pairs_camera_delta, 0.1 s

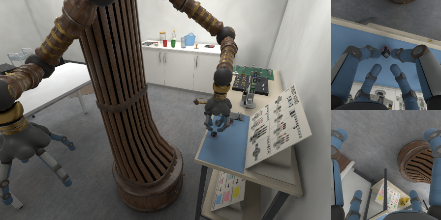R -401 198 568, 3 83 56, 43 -52 74, 195, tips 0 -110 179, 109 0 179, 0 109 179, -109 0 179. L 265 87 915, 4 83 56, -56 -45 69, 36, tips 0 28 179, 28 0 179, 0 -28 179, -28 0 179. Base. Camera 1448, -3 -83 -56

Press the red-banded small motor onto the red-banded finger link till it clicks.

R: position x=+0 y=+0 z=+0 rotation rx=-0.1 ry=+0.0 rz=+0.0 thumb thumb_x=+0 thumb_y=+0 thumb_z=+0 index index_x=+0 index_y=+0 index_z=+0 middle middle_x=+0 middle_y=+0 middle_z=+0 ring ring_x=+0 ring_y=+0 ring_z=+0 | L: position x=+0 y=+2 z=+1 rotation rx=-0.4 ry=+0.2 rz=+0.1 grip=-1 thumb thumb_x=+0 thumb_y=+0 thumb_z=-1 index index_x=+0 index_y=+0 index_z=+0 middle middle_x=+0 middle_y=+0 middle_z=+0 ring ring_x=+1 ring_y=+0 ring_z=+0 | base forward=+0 left=+0 turn_left=+0.0
